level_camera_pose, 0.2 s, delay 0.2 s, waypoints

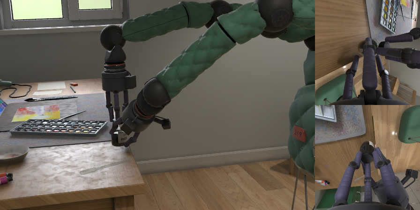R -132 335 1221, 1 100 0, 84 0 55, 31. L -118 380 1201, -46 64 61, -39 -76 51, 54. Camera 420, -1 24 97, 100 3 0
R467584555501600500584500555031 L471595550454564561461424551054

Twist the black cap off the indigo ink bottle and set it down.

R467582555500600500545500589000 L471595551454564561461423551014
